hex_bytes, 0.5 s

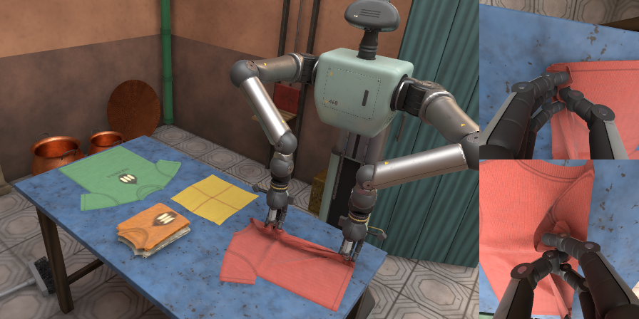R 174 847 1075, -1 100 -3, 43 3 90, 0, tips 0 4 140, 23 -12 140, 0 18 150, -23 -12 140. L 415 872 962, -1 100 -2, -57 -2 -82, 0, tips 0 9 145, 23 3 144, 0 -9 148, -23 3 145. Base. Camera 1716, 3 48 87, 100 -6 0

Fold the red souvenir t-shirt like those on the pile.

7B9A0C7697A5818998FFF8008008008008008008008008008008008008047147BF8467FC800FFF800800800800800800800800800800800800800800800
